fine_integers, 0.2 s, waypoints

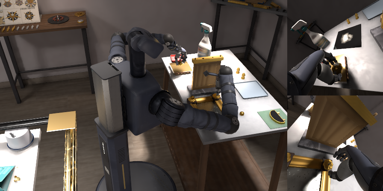R 601 -26 829, 0 0 -100, 71 71 0, 48, tips 15 15 124, 21 79 126, 4 79 125, -13 78 121, -28 81 109. L 608 337 850, 0 0 -100, -100 1 0, 40, tips 16 -20 124, 21 -74 125, 4 -75 125, -12 -69 122, -28 -71 109. Base. Camera -561 -975 1887, 44 67 -60, 83 -56 -2
60135,-2567,82890,11984,28996,31,4850,1480,1540,12419,2090,7873,12567,397,7907,12500,-1250,7830,12122,-2804,8057,10938,60756,33699,85041,22140,-22280,-2,3952,1632,-2013,12421,2134,-7439,12543,442,-7493,12484,-1213,-6853,12157,-2782,-7064,10916,0,0,0

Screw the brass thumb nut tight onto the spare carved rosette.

60450,-5342,84725,10789,29502,-24,3855,1522,2055,12418,2090,7381,12469,397,7424,12500,-1250,7348,12124,-2706,7584,10940,60749,33669,85061,22142,-22284,-5,2459,1719,-3508,12124,2081,-6480,12363,458,-7084,12382,-1218,-6937,12164,-2772,-7110,10914,2,1,-1
